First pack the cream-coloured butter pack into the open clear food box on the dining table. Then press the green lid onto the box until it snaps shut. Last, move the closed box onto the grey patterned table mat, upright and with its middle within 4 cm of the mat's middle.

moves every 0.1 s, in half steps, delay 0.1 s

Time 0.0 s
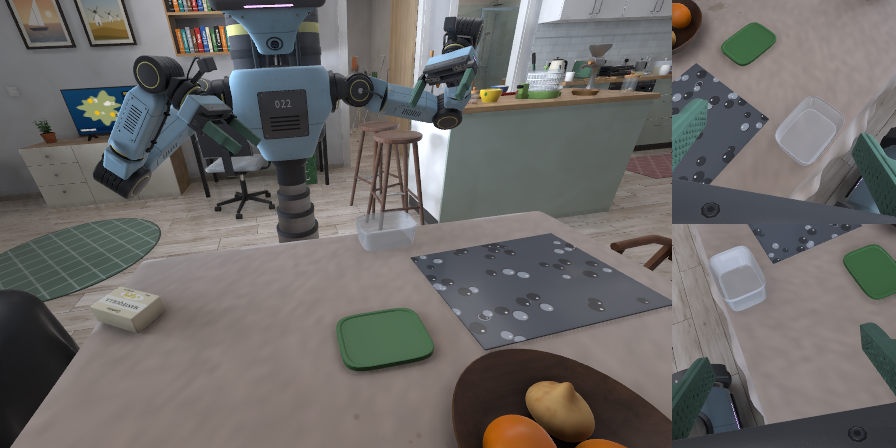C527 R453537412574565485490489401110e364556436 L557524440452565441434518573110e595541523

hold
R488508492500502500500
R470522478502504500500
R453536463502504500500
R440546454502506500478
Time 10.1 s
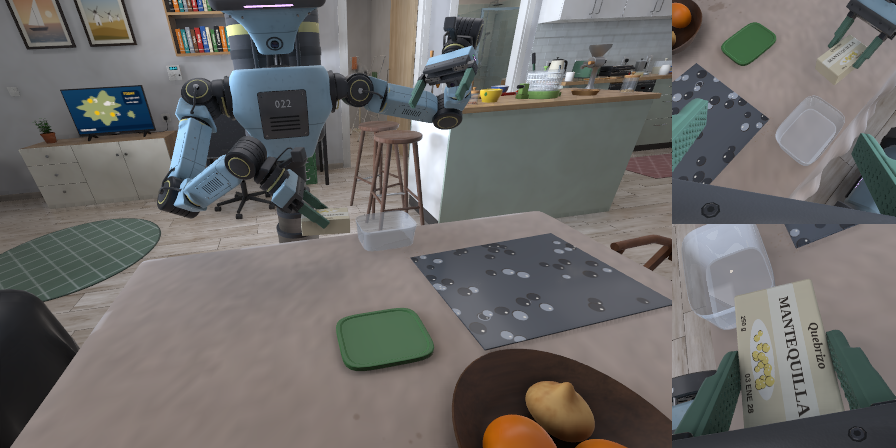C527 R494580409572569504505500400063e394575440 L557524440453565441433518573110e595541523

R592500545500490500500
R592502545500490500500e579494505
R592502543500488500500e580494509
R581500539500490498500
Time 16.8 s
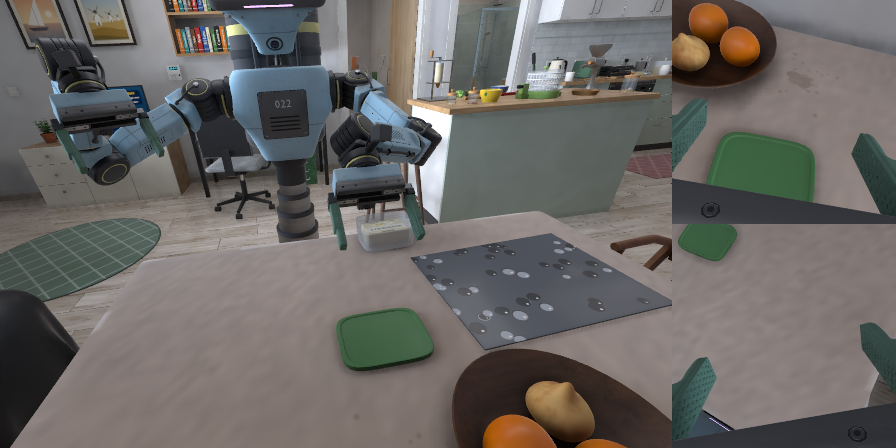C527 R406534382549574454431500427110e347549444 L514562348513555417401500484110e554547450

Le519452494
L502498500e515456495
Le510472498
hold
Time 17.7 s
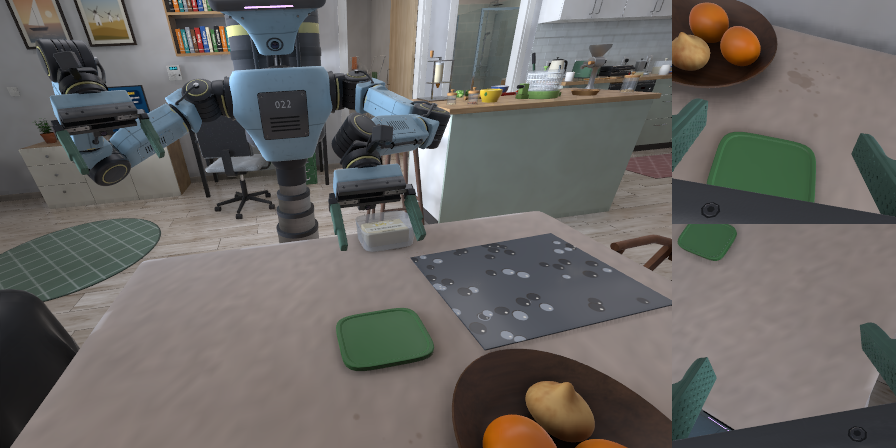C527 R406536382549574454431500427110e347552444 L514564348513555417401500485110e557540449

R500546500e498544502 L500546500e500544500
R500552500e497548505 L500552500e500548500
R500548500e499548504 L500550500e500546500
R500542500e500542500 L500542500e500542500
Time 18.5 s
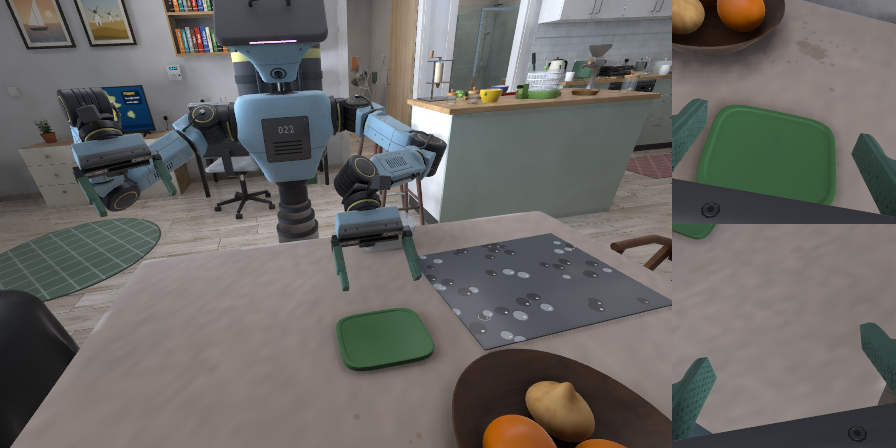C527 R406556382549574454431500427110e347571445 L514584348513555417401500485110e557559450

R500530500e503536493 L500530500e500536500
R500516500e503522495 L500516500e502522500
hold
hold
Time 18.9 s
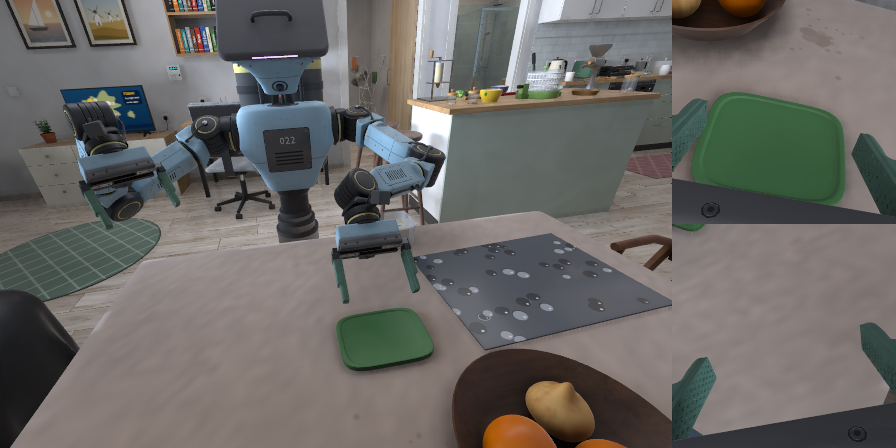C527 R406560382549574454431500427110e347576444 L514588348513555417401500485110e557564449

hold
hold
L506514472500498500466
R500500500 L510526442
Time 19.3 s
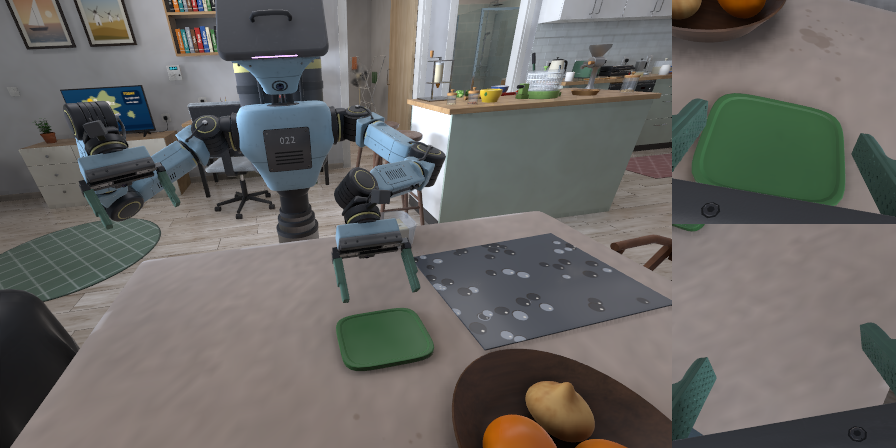C527 R406560382549574454431500427110e347576444 L514588348513555417401500484110e557564449

L511534422
L513536413
L513536419
L510538434
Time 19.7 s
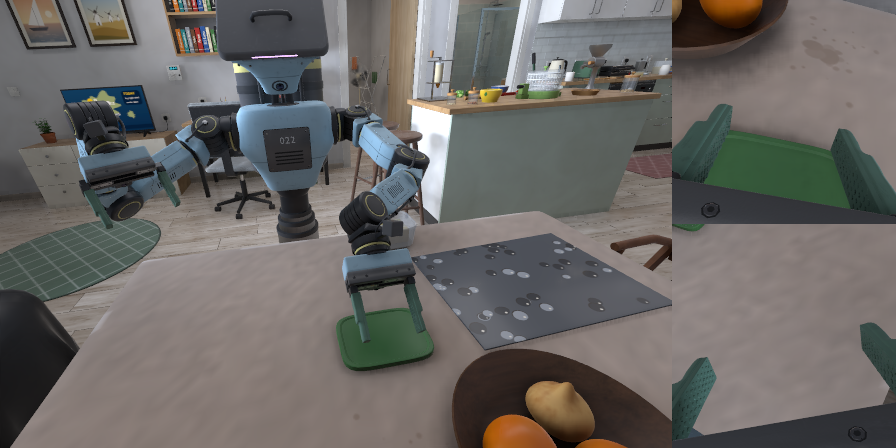C527 R406560382549574454431500427110e347576444 L517596330514555418401500484076e545565444

L506540464
L501542496498500498500
L496530526
L492512545
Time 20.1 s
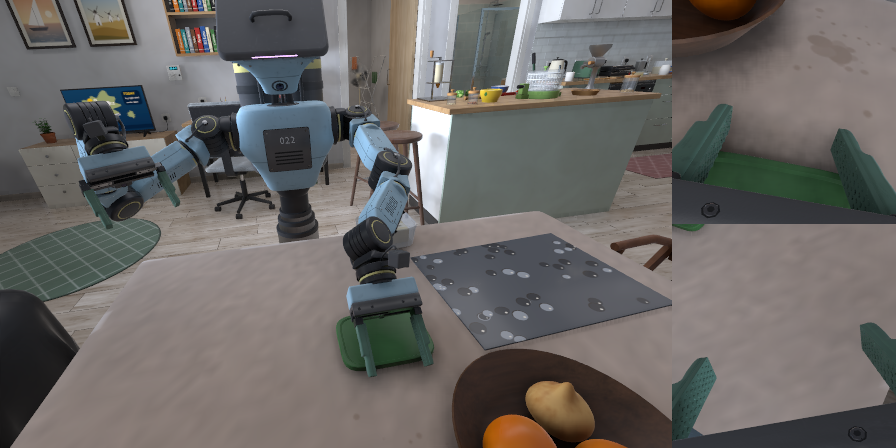C527 R406560382549574454431500427110e347576444 L517604326514554417401500484076e536567442

L489502562
L488506572
L488508576
L488512572e549514528
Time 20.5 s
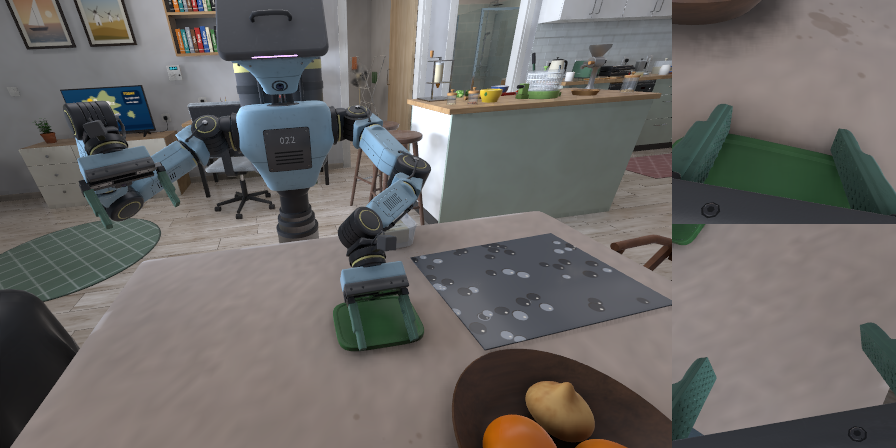C527 R406560382549574454432500427110e347576444 L515603339514553416401500484076e547570446

L489514560504500501500e535508521
L492512545e524504515
L496490526
L498462511506502499534
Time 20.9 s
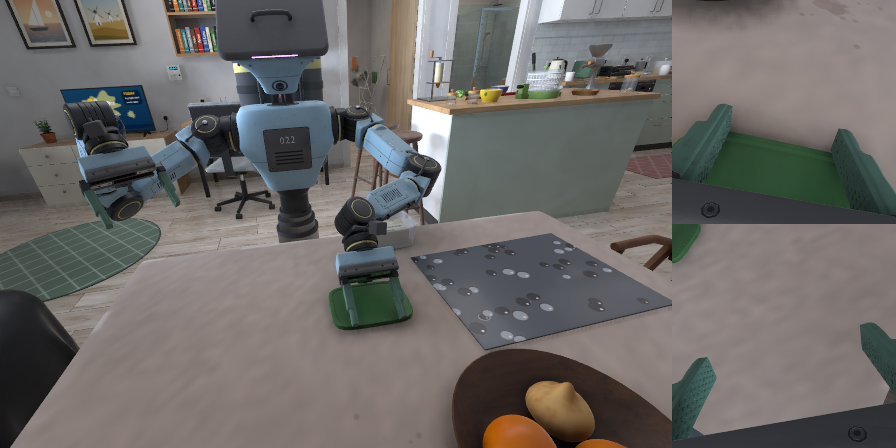C527 R406560382549574454432500427110e347576444 L513603350514554417401500483076e556572451

L503448505513518493500
L509462512521534485500
L512480518527542482500
L512490518528544479500
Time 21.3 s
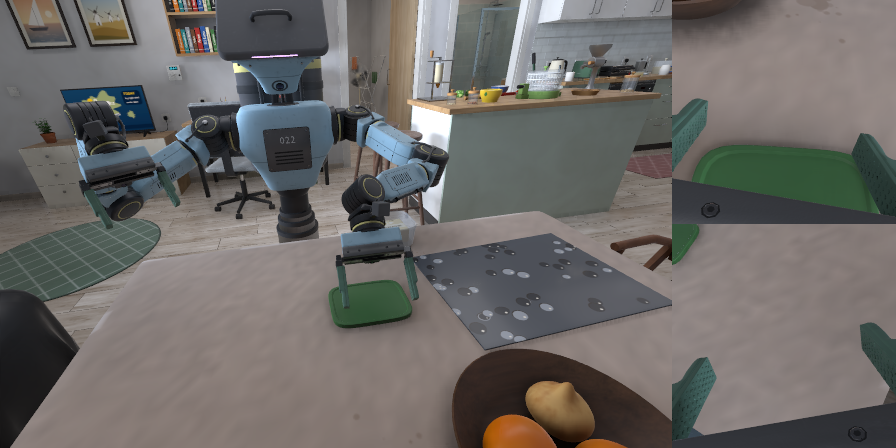C527 R406560382549574454431500427110e347576444 L514595352505562422400509501110e560565452

L512494518528546479500
L513496520528546479500
L513496522530544479500
L515496521530544479500
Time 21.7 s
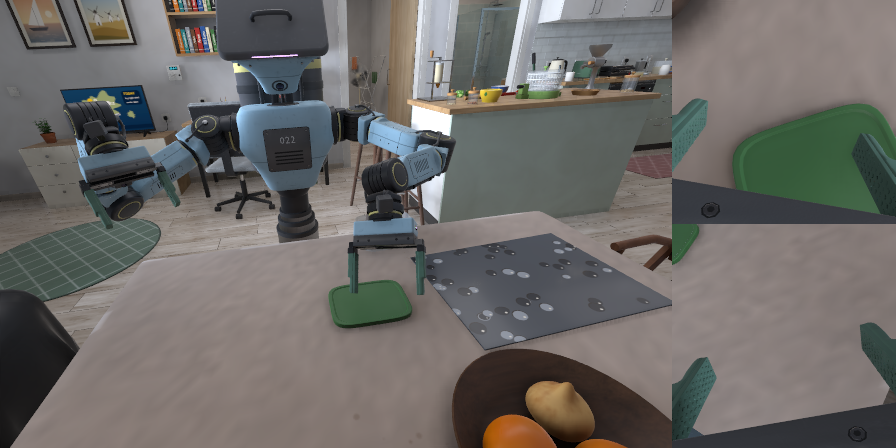C527 R406560382549574454431500427110e347576444 L517593357491578438409520537110e564557453

L515494521529546481500
L515494523529546481500
L515494523530546479500
L515496523530546477500
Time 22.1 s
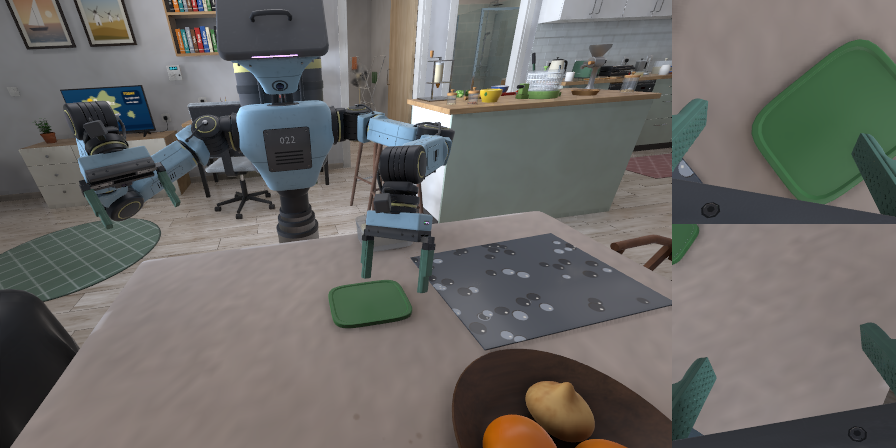C527 R406560382549574454431500427110e347576444 L520592362486591461431520570110e562551451

L517494523528546479500
L520494524528546479500
L522494524528544479500
L521498522526542480500
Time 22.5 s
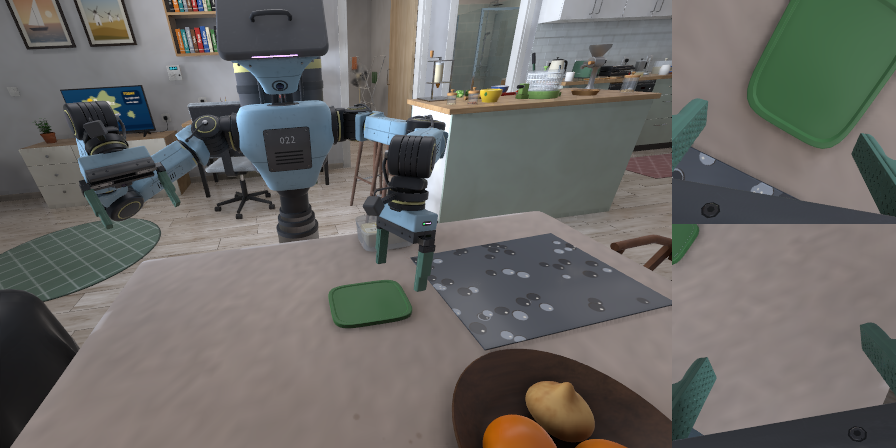C527 R406560382549574454431500427110e347576444 L525591367493599489467508594110e552544445

L518524516519532485500
L512550510512520491500
L507554505
L502538502502502498500
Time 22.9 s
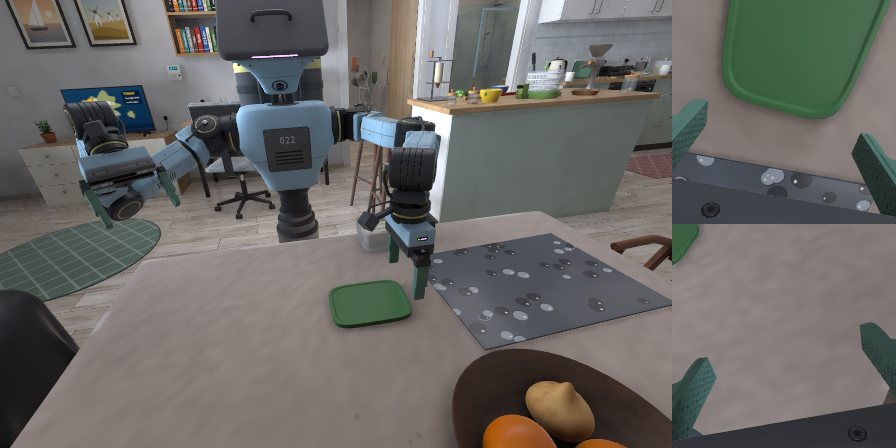C527 R406560382549574454431500427110e347576444 L528597370499600500483500599110e548545443

L502520500
hold
hold
hold
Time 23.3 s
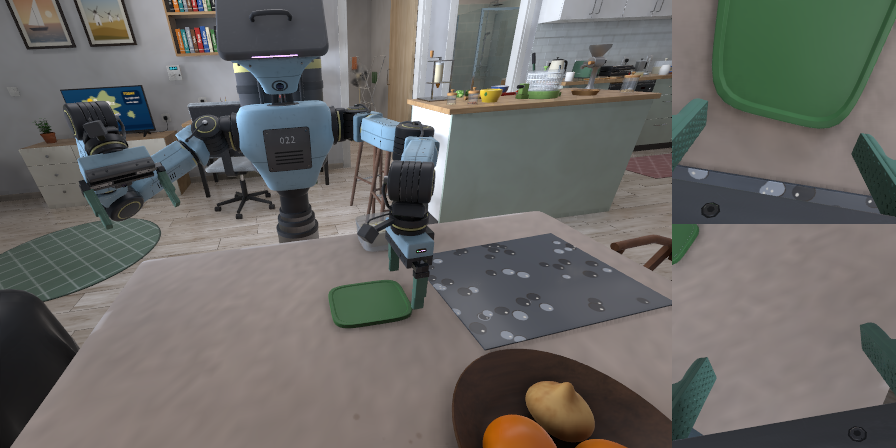C527 R406560382549574454431500427110e347576444 L528601370500600500483500599110e547548442

L501520496500504500500
L502538491500506500500
L492534494500504500500
L485516495
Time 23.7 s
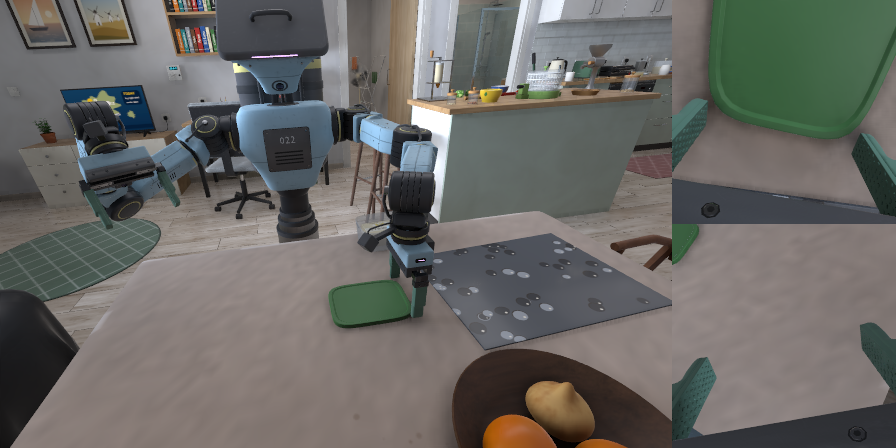C527 R406560382549575454431500427110e347576444 L528607369500600500486500599110e545551442

L485506497
L493504497500502500500
hold
L498502498
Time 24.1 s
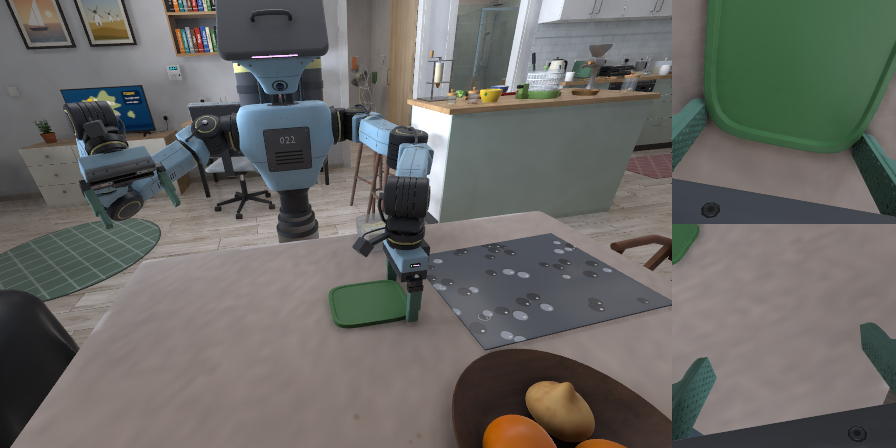C527 R406560382549574454431500427110e347576444 L526607368500600501488499599110e543551441

hold
L498502498498498500497
hold
L498502498498500500497
hold
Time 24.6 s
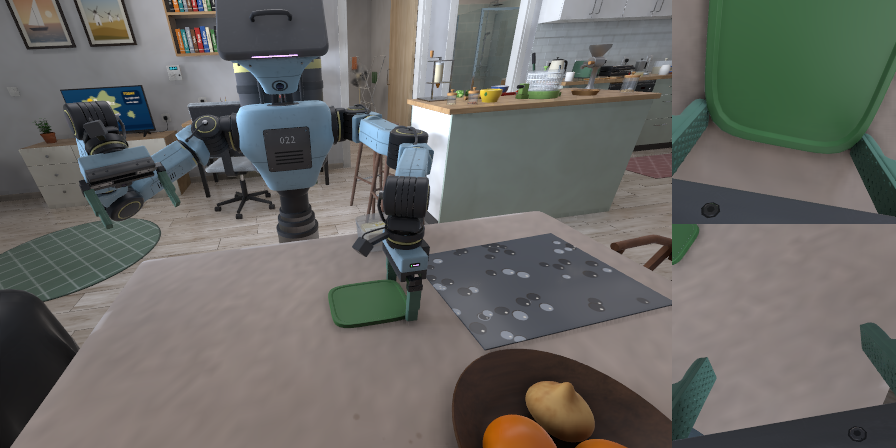C527 R406560382549574454431500427110e347576444 L526607368500600500487500599106e544551441

hold
hold
L500488498
L500460498
L500430502
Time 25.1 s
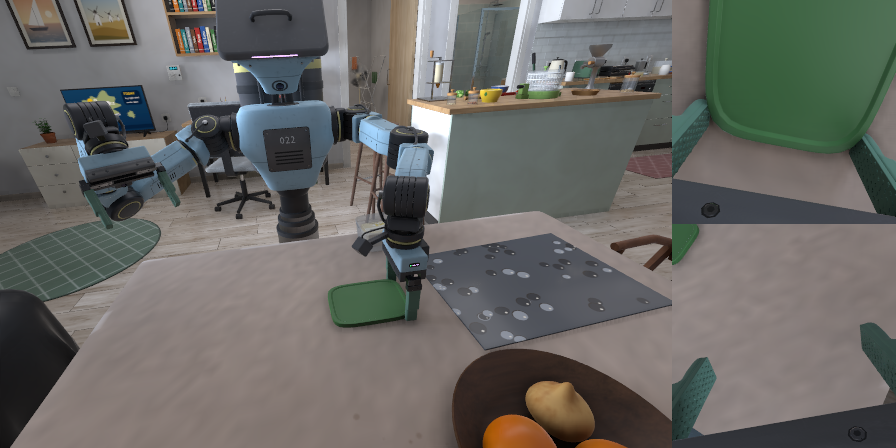C527 R406560382549574454431500427110e347576444 L526606368500600500488500599106e544550441

L501410506
L508416525500498500500
L515444556500496500500
L523472583
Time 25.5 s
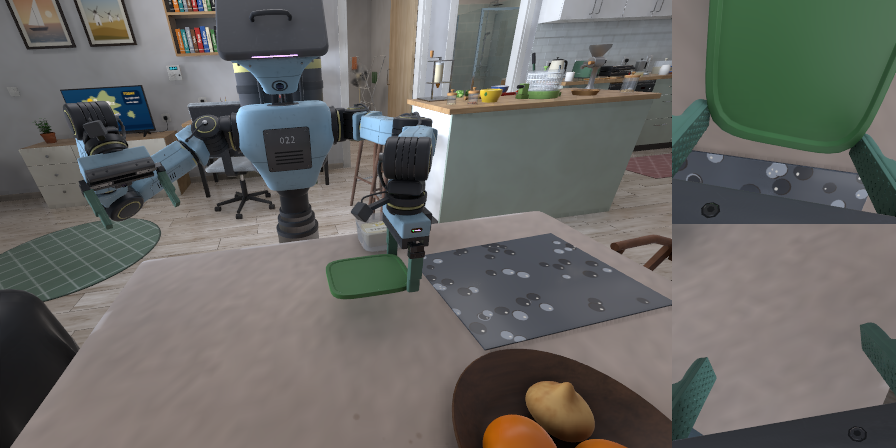C527 R406560382549574454432500427110e347576444 L526589371500600499487501599106e547542443

L525492595500496502500
L524502599502496502500
L525506601502496502500
L525506603
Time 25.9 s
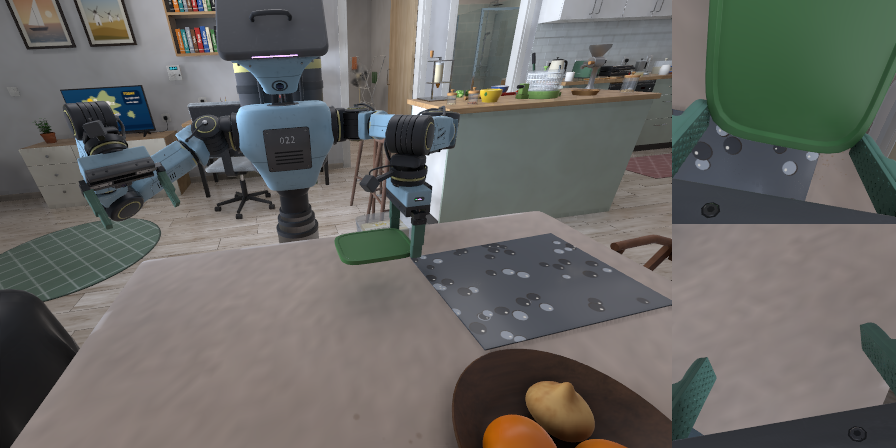C527 R406560382549574454432500427110e347576444 L533586392500600499484501599106e573543459

L527504603502496502500
L527504601502496502500
L525506601502496502500
L523506595
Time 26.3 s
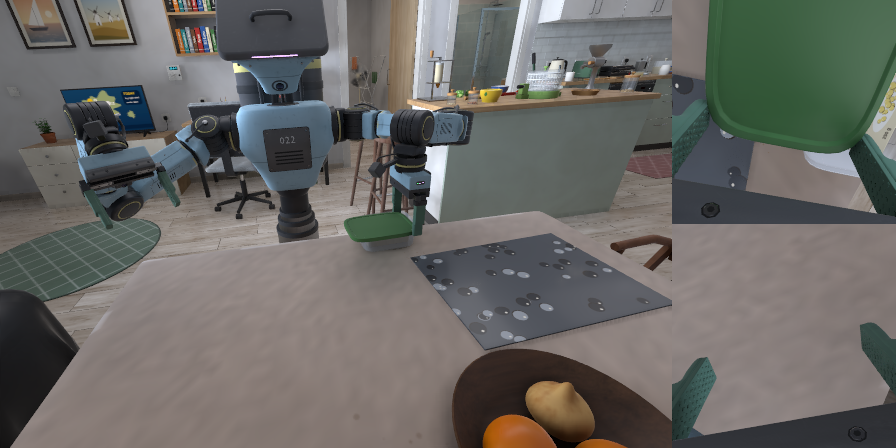C527 R406560382549574454432500427110e347576444 L538586412500600499482501598106e583544471

L520506582502498500500
L516512560502498500500
L509520531502498502500
L503522512
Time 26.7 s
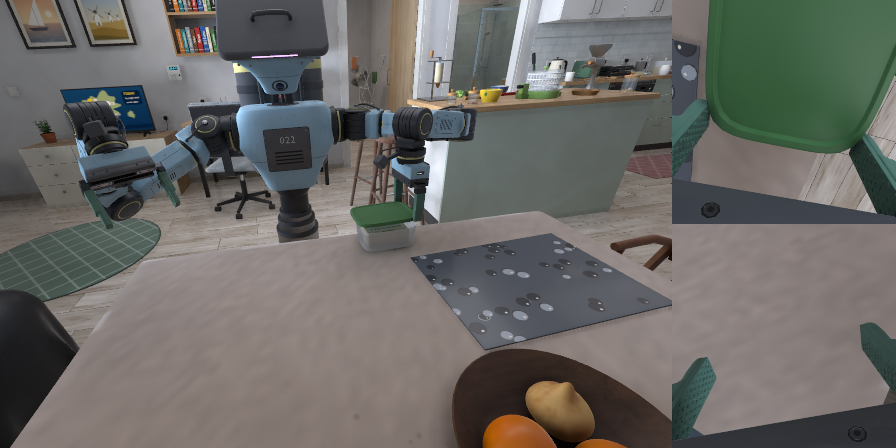C527 R406560382549574454432500427110e347576444 L542588429501600499480501598106e591545485

L500514502
hold
hold
hold
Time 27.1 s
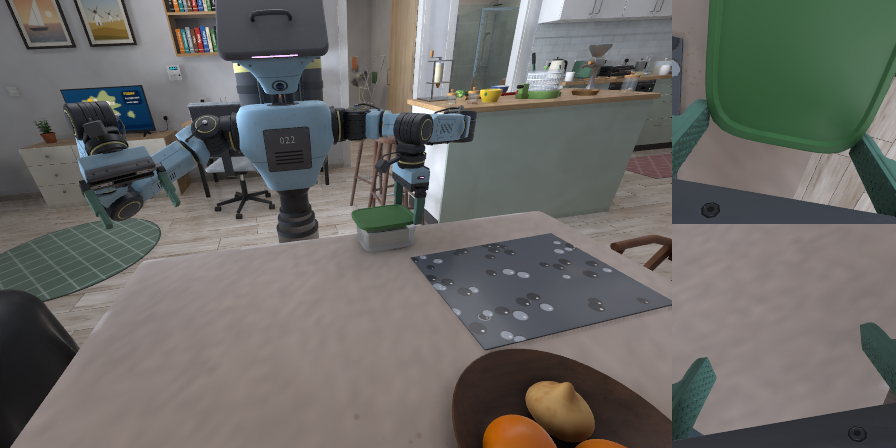C527 R406560382549574454431500427110e347576444 L543591430500600500479500598106e592546487

L503502497500502500500
L507504496
L509506496500504500500
L507506496
L504508499
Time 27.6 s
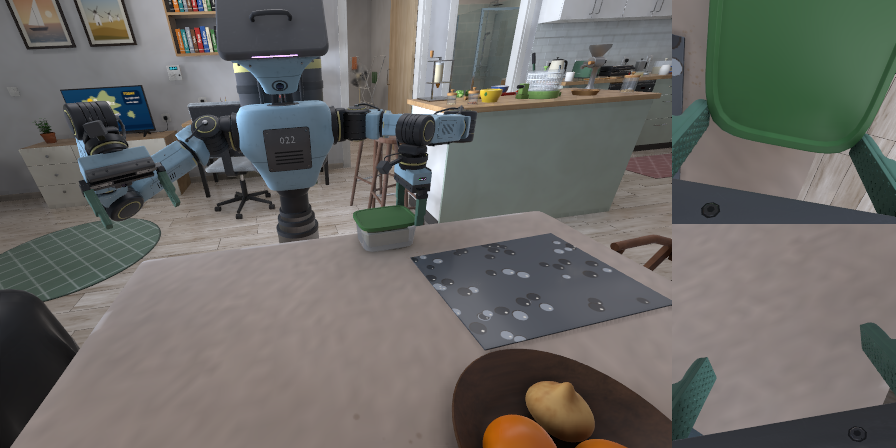C527 R406560382549574454431500427110e347576444 L544591430500600500481500598106e592547487

L502510500
L500510500
L500510500
L500508500
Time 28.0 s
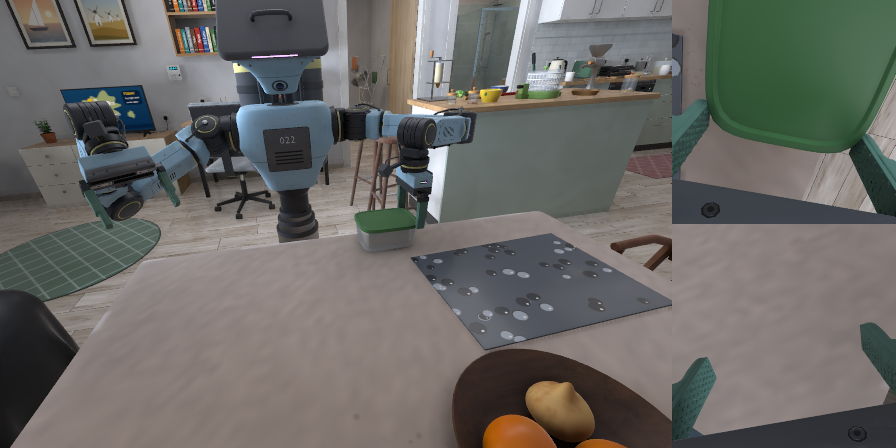C527 R406560382549574454431500427110e347576444 L545594430500600500482500598106e592548487

L500500500
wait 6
L498500500
L498500500498502500500
L498502500
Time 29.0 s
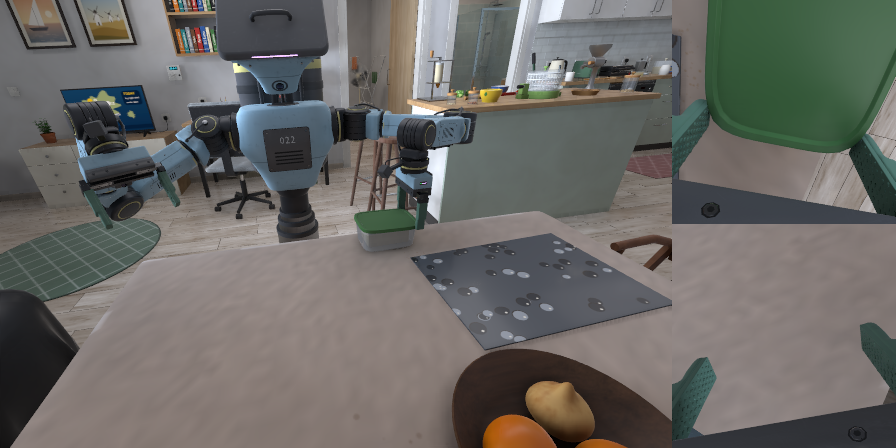C527 R406560382549574454431500427110e347576444 L545594430500600500482500598106e592548487

L500502500500500500500
hold
hold
L500502500500500500504
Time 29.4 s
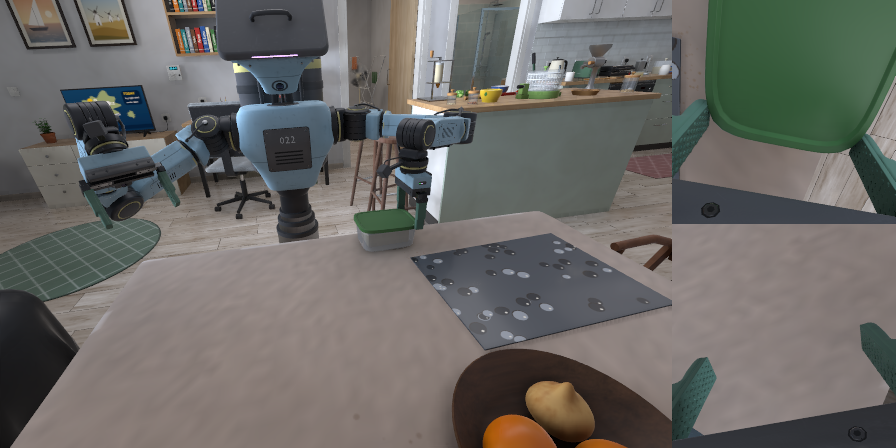C527 R406560382549574454431500427110e347576444 L544594430500600499482501598106e592548488

hold
hold
hold
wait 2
L504476501498498502500
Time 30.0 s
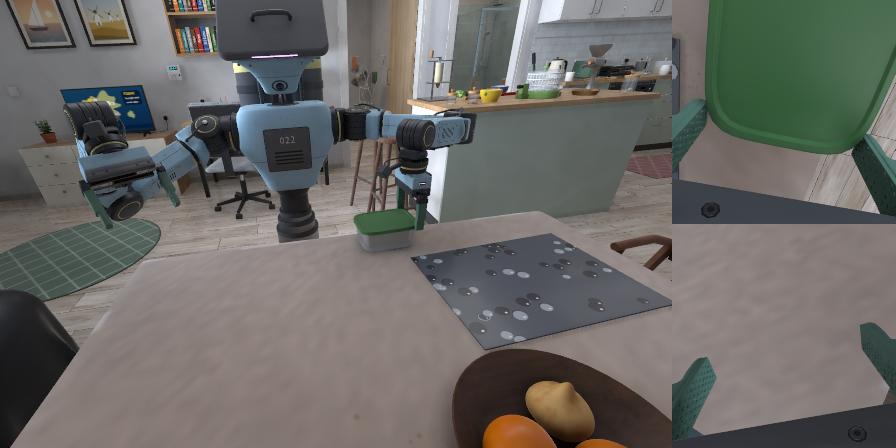C527 R406560382549574454431500427110e347576444 L544594430500600499482501598110e592548488

L502456500497496507460
L487466497492488520460
L468486493486478536460
L459496493481474545462
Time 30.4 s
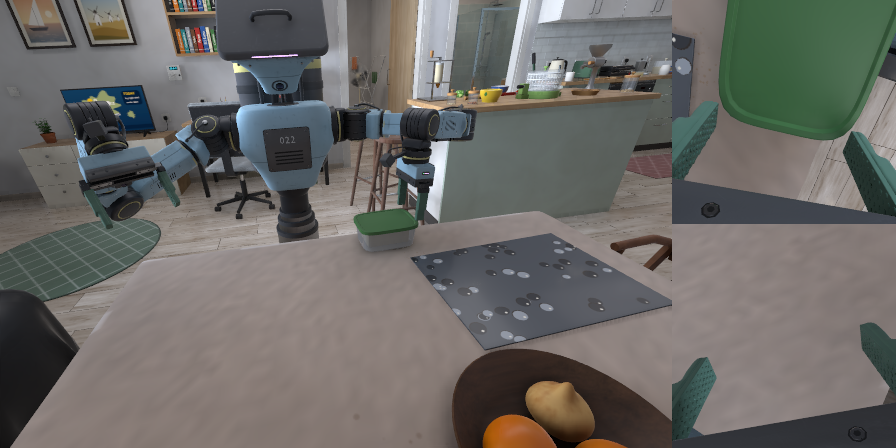C527 R406560382549574454431500427110e347576444 L543588429492600496478502597089e593546490

L457494489478472548500
L457492489478470548500
L459492489478472548500
L463492490481474543500
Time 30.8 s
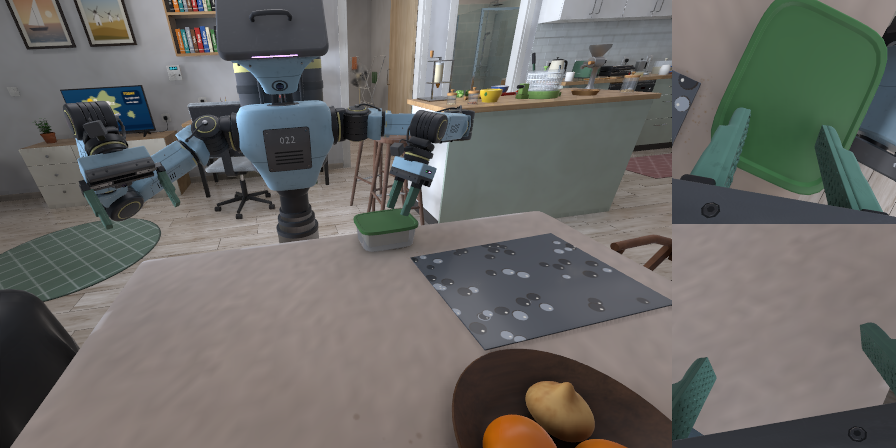C527 R406560382549574454431500427110e347576444 L534587427462590477456505590051e597549502

L472496492484478536500
L483512496489486523500
L491530498494494512500
L496530499
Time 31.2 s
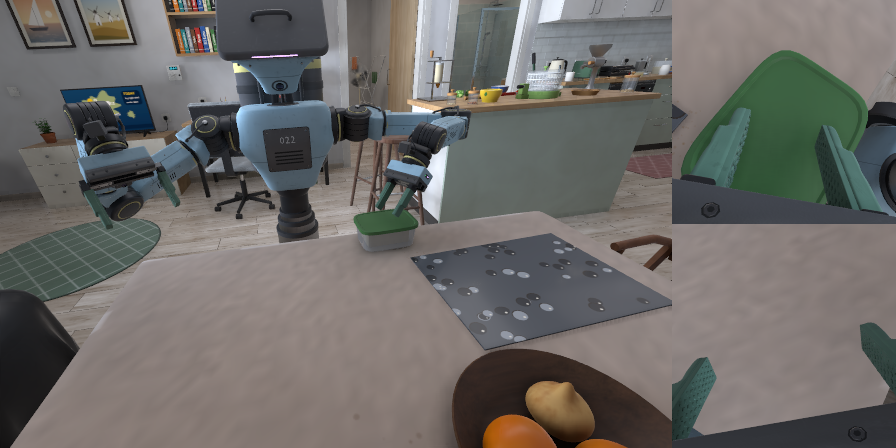C527 R406560382549574454431500427110e347576444 L527588426445573459441501581051e598550512

L500524500
L500524500
L500530500
L500532502
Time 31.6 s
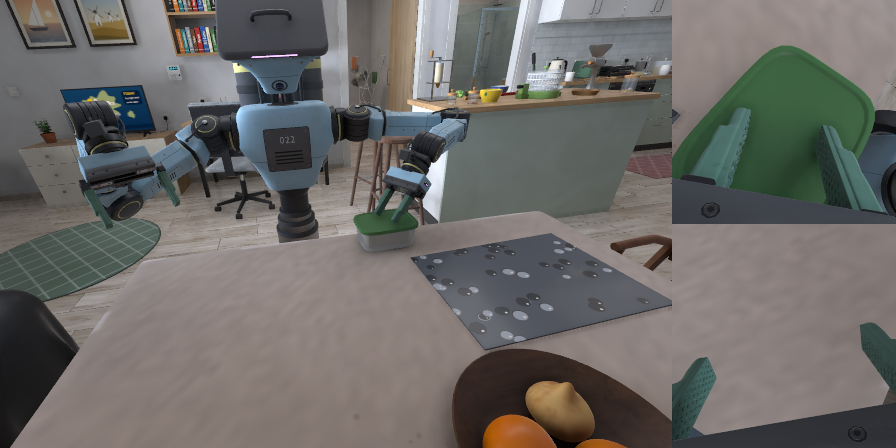C527 R406560382549574454431500427110e347576444 L527590426443571458441501581051e598550512

hold
L503530503
hold
L502526502
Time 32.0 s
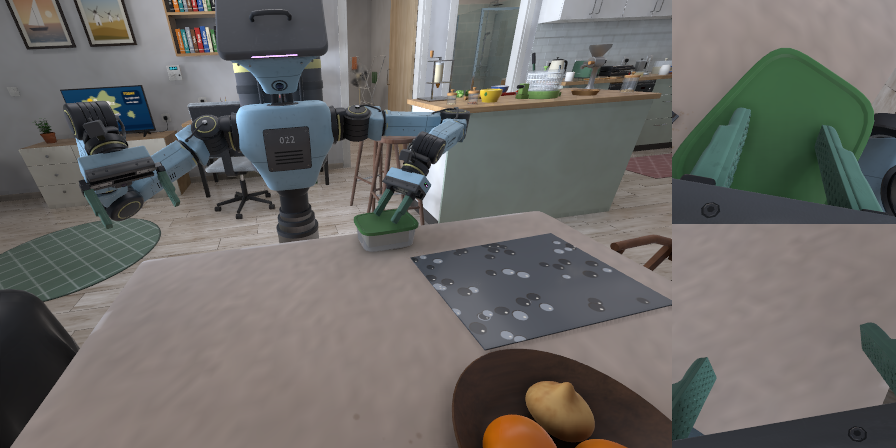C527 R406560382549574454431500427110e347576444 L527590425442570457441500581051e598550513

L502504502
L507480503503502495500
L528464506497514505500
L554464512491526516540
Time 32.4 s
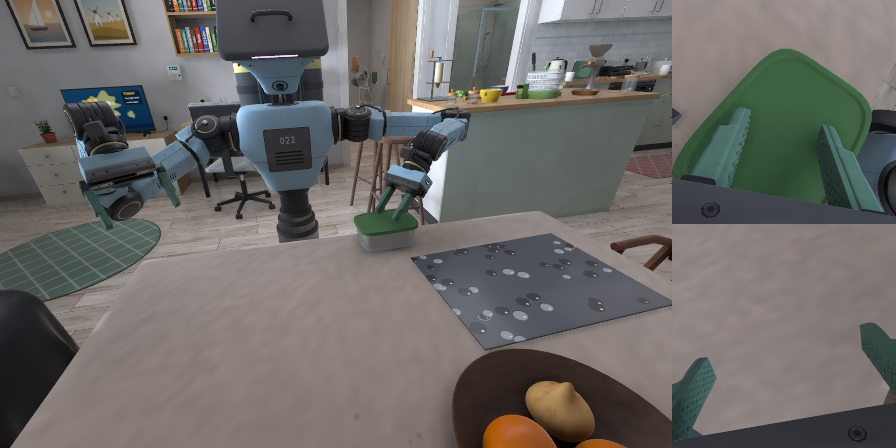C527 R406560382549574454431500427110e347576444 L529587426440570461445499583051e598549514

L573482516489534525540
L578498517486536528540
L576512518486538528540
L570526519487536525530
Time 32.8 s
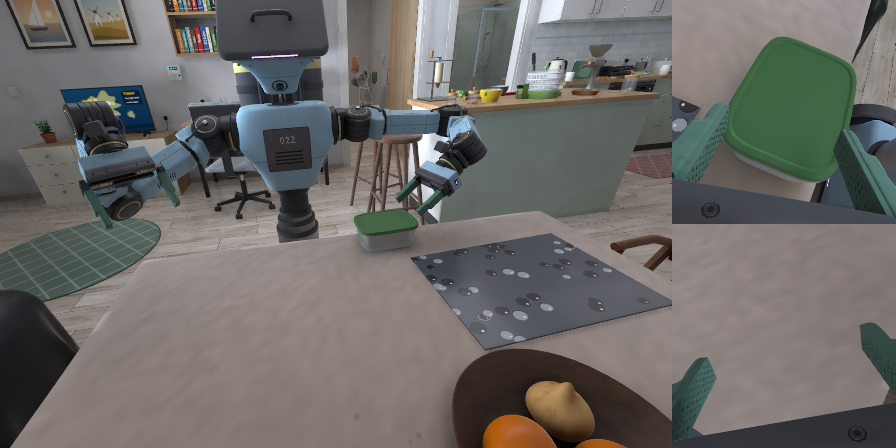C527 R406560382549574454431500427110e347576444 L544585430421554472465498594088e598548519

L544544513491524516500
L517556504495510507500
L500550502
L498536500
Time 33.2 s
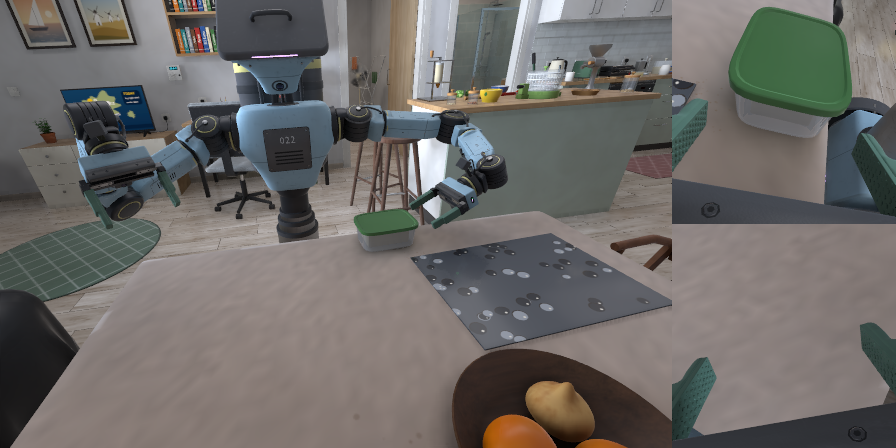C527 R406560382549574454431500427110e347576444 L552594432412543481479500598110e598552515

L498518500
L500506500
L500502500
hold
L498502498
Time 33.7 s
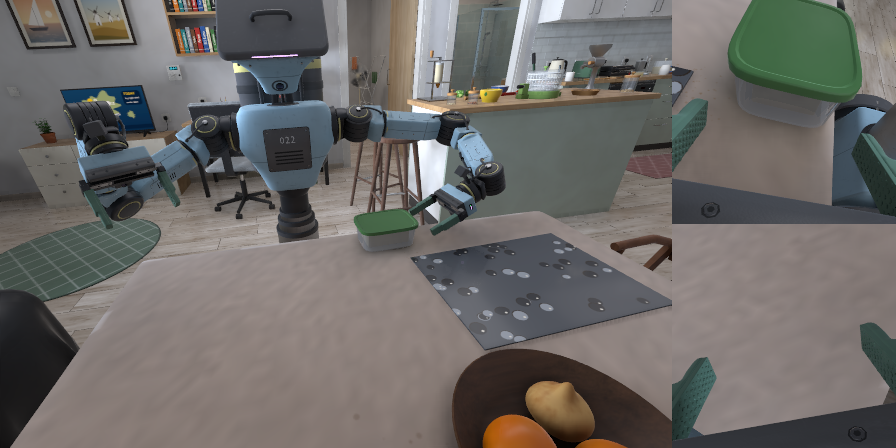C527 R406560382549574454431500427110e347576444 L551598432412544481479500598110e598553515

L483510498
L468522495500502500500
L459524491
L457518491500502500500e498506484
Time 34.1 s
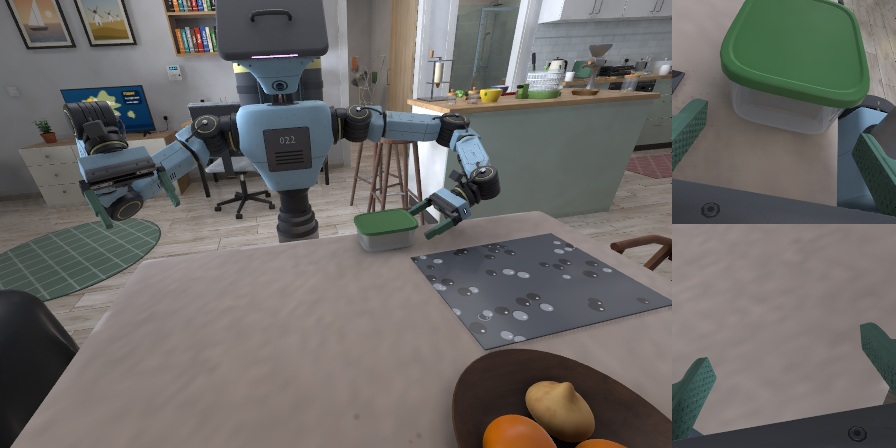C527 R406560382549574454431500427110e347576444 L547601431412544482480500598110e598555513

L459510493e499500486
L459502491
L459502491
L461500492
